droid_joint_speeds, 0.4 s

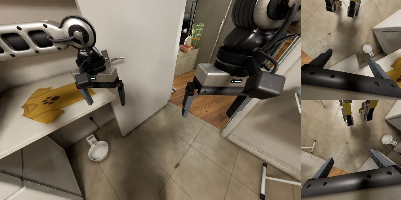R joints 115 46 -86 125 -63 98 -99, 310 -144 1070, 0 0 -100, 0 100 0, 110. L joints 110 46 -95 112 -74 94 -114, 393 169 1026, 0 0 -100, 0 100 0, 110. Torso joints 382. Base. Camera 125 2 1265, 76 2 -65, 3 -100 0

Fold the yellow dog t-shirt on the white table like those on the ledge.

[-0.01, 0.00, -0.01, -0.02, -0.01, 0.00, -0.02, 0.00, -0.01, 0.00, 0.00, -0.01, 0.00, 0.00, -0.01, 0.00, 0.000, 0.023, 0.000, -0.034]
